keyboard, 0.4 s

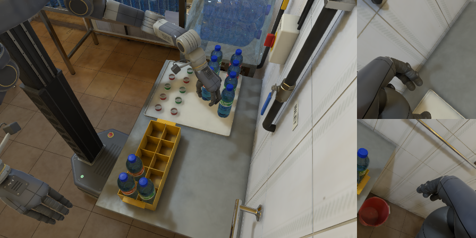R -347 638 181, 0 100 0, 92 0 -40, 96, tips 15 -12 123, 21 106 124, 4 106 125, -13 107 122, -28 104 102. L 107 747 605, 0 100 0, -75 0 66, 43, tips 15 -18 124, 24 -75 125, 6 -76 125, -10 -41 66, -21 -39 59. Base. Camera 995, -1 83 56, 100 1 0

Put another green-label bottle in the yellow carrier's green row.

L> d68 f1 w59 q9
